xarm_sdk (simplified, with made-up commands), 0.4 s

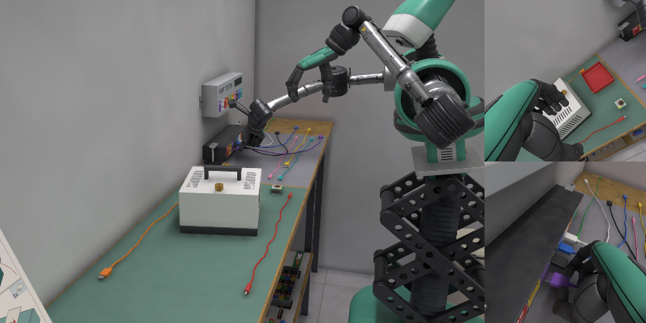R 662 -57 28, 39 1 -92, 3 -100 0, 7, tips 18 32 107, 18 61 108, 7 45 63, -10 43 56, -21 42 51. L 373 332 308, 0 0 -100, -100 0 0, 61, tips 15 -9 125, 21 -85 126, 4 -85 125, -12 -86 122, -27 -87 110. Base. Camera 218 1621 538, 24 -92 -30, -97 -26 1
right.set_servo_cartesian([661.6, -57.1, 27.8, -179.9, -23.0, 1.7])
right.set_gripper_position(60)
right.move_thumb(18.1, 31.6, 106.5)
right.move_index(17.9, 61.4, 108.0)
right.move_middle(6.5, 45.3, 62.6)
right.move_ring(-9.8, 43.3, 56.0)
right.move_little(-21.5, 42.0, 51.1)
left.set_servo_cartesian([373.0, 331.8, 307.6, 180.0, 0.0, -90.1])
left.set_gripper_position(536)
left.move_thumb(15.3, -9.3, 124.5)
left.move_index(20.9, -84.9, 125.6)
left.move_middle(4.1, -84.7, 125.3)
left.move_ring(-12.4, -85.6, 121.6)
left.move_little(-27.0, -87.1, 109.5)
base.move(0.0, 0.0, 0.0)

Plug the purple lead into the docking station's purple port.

right.set_servo_cartesian([663.7, -58.2, 27.4, -179.9, -23.2, 0.9])
right.set_gripper_position(0)
right.move_thumb(18.2, 36.2, 104.1)
right.move_index(18.3, 56.2, 105.4)
right.move_middle(6.5, 45.3, 63.6)
right.move_ring(-9.9, 43.4, 55.8)
right.move_little(-21.1, 42.0, 51.3)
left.set_servo_cartesian([373.1, 331.7, 307.5, 180.0, 0.0, -90.1])
left.set_gripper_position(538)
left.move_thumb(15.4, -8.9, 124.5)
left.move_index(20.9, -84.4, 125.6)
left.move_middle(4.1, -84.4, 125.3)
left.move_ring(-12.4, -85.8, 121.6)
left.move_little(-27.0, -87.2, 109.5)
base.move(0.1, 0.0, 0.0)
